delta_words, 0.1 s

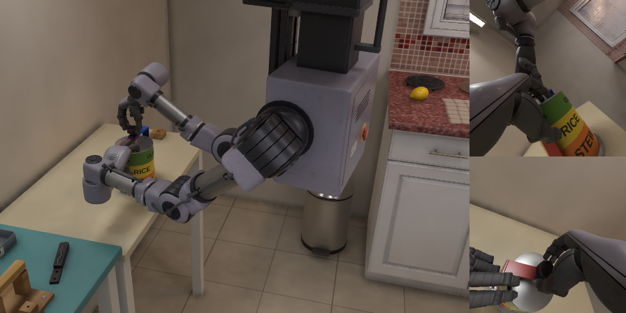R -320 723 1518, 0 100 0, -76 0 64, 40, tips 15 19 124, 23 74 125, 5 75 125, -11 40 66, -27 38 59. L -310 803 1440, 17 59 79, -13 81 -57, 64, tips 14 -9 125, 24 -87 126, 5 -88 125, -11 -40 66, -27 -37 60. Base. Camera 932, 1 48 88, 100 -2 0

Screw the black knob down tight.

R right 1 ccw 27 close 1t500500500i500499500m500501500r500500500l500500500 L right 3 down 9 tipnear 1 close 15t500500500i500504500m500512500r500500499l500500500 B500500500
